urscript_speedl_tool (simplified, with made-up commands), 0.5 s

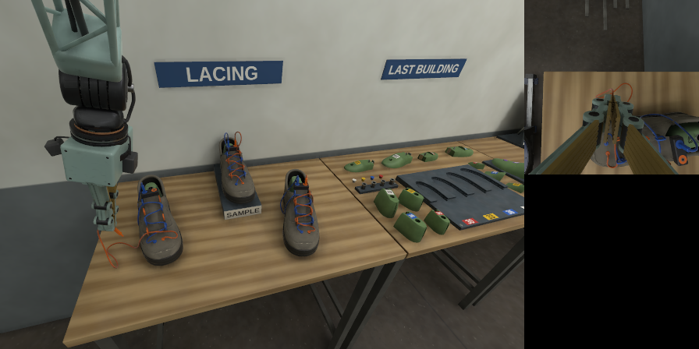R -360 432 411, -26 96 -1, -13 -3 99, 1. Camera 585, 2 56 83, 100 -3 0

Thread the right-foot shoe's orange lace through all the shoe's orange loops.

speedl(in_tool([0.016, -0.054, 0.064, -0.15, -0.26, 0.88]), a=5)
rq_move(255)
